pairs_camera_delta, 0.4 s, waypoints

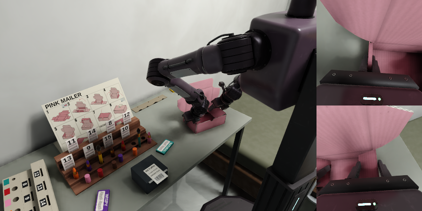R 335 16 1345, -27 40 88, 90 -20 37, 51. L 171 92 1307, -23 43 87, 90 -25 36, 9. Base. Camera 1606, -1 -84 -55

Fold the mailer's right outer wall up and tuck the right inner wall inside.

R: position x=-1 y=+5 z=+7 rotation rx=+0.7 ry=+0.3 rz=-1.5 grip=-19 | L: position x=+1 y=+2 z=+5 rotation rx=+0.8 ry=+0.7 rz=+0.8 grip=-1 | base forward=+0 left=+0 turn_left=+0.0
